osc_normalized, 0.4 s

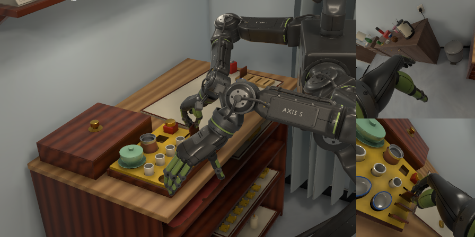R 445 -104 892, -2 -17 -98, 93 -36 4, 1, tips 14 38 124, 24 54 125, 5 54 125, -10 43 56, -22 41 51. L 341 490 1097, 0 0 -100, -92 -38 0, 96, tips 15 12 123, 21 -106 124, 4 -106 125, -13 -107 122, -28 -104 102. Base. Camera 185 1368 1750, 18 -86 -49, -98 -18 -6

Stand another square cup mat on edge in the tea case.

[0.013, 0.023, -0.035, 0.036, -0.003, -0.001, 1.00, 0.000, 0.000, 0.000, 0.000, 0.000, 0.000, 0.000, 0.000, 0.000, 0.000, 0.000, 0.000, 0.000, 0.000, 0.000, 0.000, 0.000, 0.000, 0.000, 0.000, 0.000, -1.00, 0.000, 0.000, 0.000, 0.000, 0.000, 0.000, 0.000, 0.000, 0.000, 0.000, 0.000, 0.000, 0.000, 0.000, 0.000, 0.000, 0.000, 0.000]
